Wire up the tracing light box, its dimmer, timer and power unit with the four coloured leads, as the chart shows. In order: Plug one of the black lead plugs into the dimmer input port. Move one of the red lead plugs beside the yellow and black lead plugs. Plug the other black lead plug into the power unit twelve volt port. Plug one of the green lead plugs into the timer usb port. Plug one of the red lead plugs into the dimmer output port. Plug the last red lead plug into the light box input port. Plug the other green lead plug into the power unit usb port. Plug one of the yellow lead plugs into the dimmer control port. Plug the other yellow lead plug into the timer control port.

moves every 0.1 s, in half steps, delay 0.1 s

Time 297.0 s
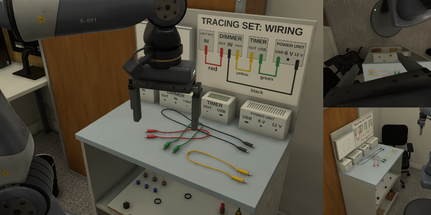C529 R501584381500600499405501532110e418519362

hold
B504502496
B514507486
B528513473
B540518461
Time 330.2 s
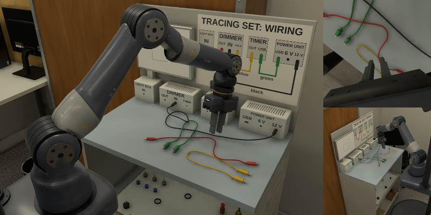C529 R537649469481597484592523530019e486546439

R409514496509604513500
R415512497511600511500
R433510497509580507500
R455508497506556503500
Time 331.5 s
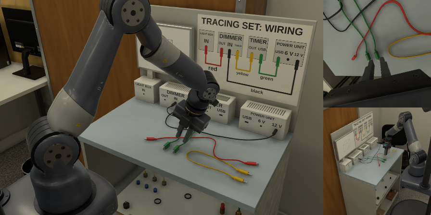C529 R513655468469593521576538447019e482539430

R492536505512498517500
R489534507507498511500
R487528507
R492520503
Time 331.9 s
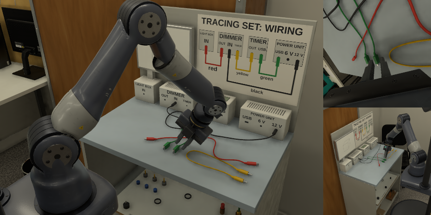C529 R511663470459587527572549451019e488545432

R496514500
R494508503
R490502505
R487504507
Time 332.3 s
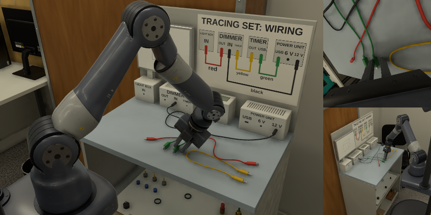C529 R510665471459587527572549451019e489545432

R487506507
R490508505498500496500
R496506500495500492500
R498506500493500487500
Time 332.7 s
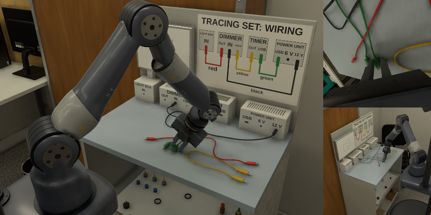C529 R508666472460588527573548451018e487545434

R498506500490500483500
R498504500493500489496
hold
R498502500498500498500
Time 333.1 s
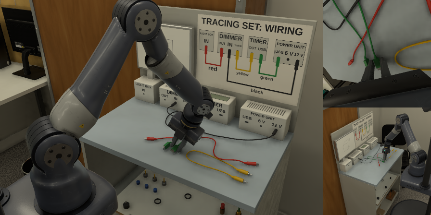C529 R508666472468592522576539449018e484543435

R498504500491500487500
R498506500481500476500
R498508498479500470500
R498508498481500470500
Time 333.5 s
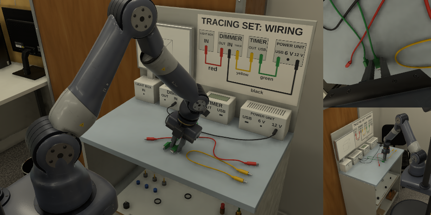C529 R508667472480597513580524446017e478540437

R498508498481500472500
R498508500483500474500
R498506500490500485500
R498504500498500496491
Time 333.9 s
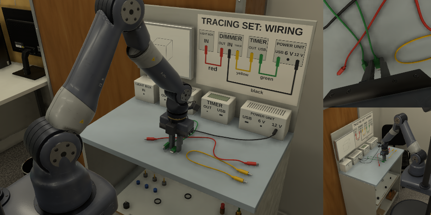C529 R508667473500600500583500444017e473538441

R500504498500500500492
R500504498500500500492
hold
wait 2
R500478498
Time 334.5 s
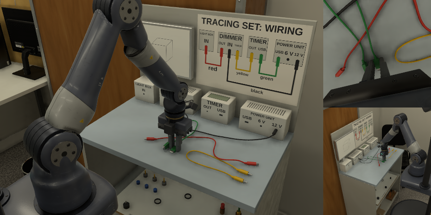C529 R508667473501600500583499444016e473538441

R502452500500496500500
R509434507500480500500
R518432514500458500500
R531452523500430500500
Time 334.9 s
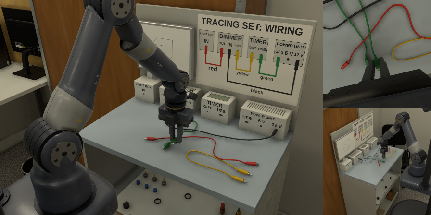C529 R510655474501600500591499458016e467533437

R540476532500406500500
R544492535500396500500
R546494535500394500500
R546494535500392500500
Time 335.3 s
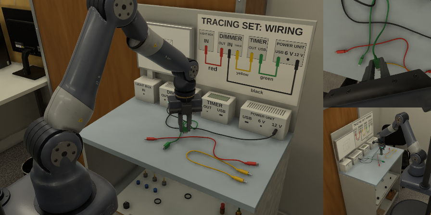C529 R519652482501600500595499531016e471536440

R544496535500394500500
R544498533500396500500
R546500533500396500500
R546502535502394500500
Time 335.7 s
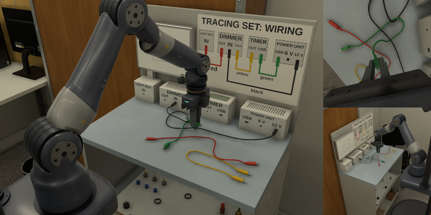C529 R529651489501600499544501590016e477543444

R544506535502394500500
R544508535500392498500
R544510535500394498500
R544508533502396500500
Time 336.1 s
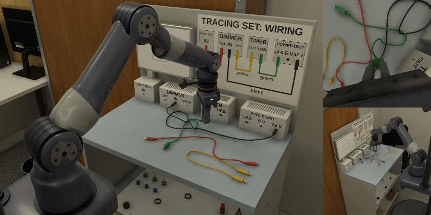C529 R539653497501600499466501594016e483551450

R544508531502400500500
R535508526500418498500
R522506518500444498500
R509500509502470500500
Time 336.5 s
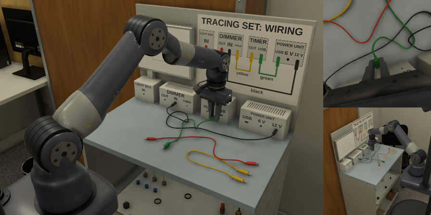C529 R547655503501600500419501558016e488559453

R502498502502490500500
hold
hold
R507512511
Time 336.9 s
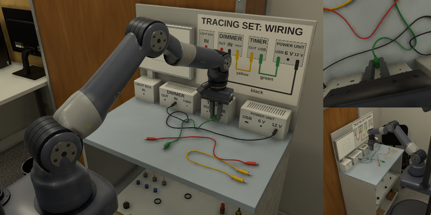C529 R547655504501600500416501554016e489559453

R515522523
R517520526498500500500
R515506523
R512500519
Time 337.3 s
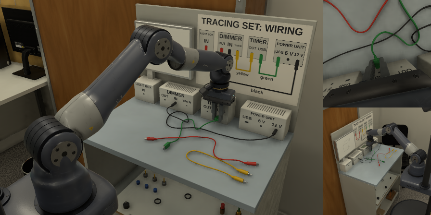C529 R551659509501600499416501554016e491567457

R512498515
R512500517502500498500
R514500521
hold
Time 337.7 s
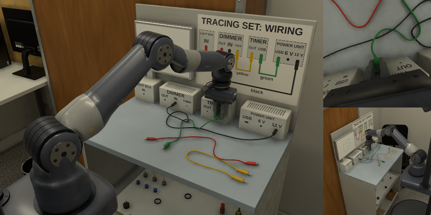C529 R552659511500600498416501554016e493572459

hold
hold
R505500508
R502500504
R500500500
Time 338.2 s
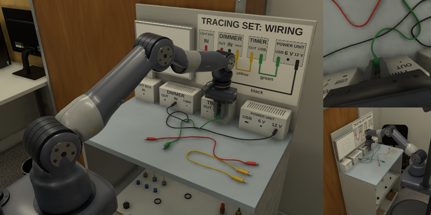C529 R552659511501600499416501554016e492571459

R498500496
hold
hold
R498498496500500500512
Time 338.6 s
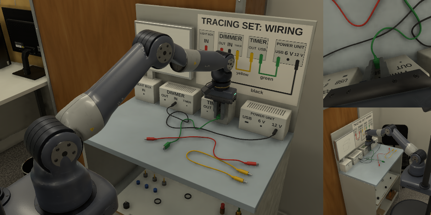C529 R552659511502600500416501554016e492569458

hold
hold
hold
R498496498
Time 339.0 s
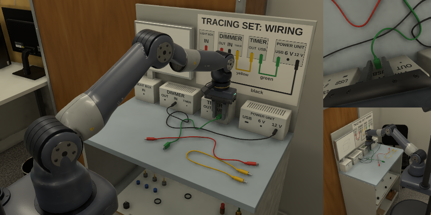C529 R552659511502600500416501554028e492569458

R497476492500502500500
R496456480500506500500
R505452449500522500500
R518460422500538500497
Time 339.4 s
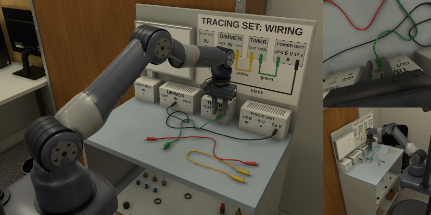C529 R552652506502600500420502560028e490563454

R525472401500550500500
R529484392498558500500
R531492392498560500500
R532500390500560500500
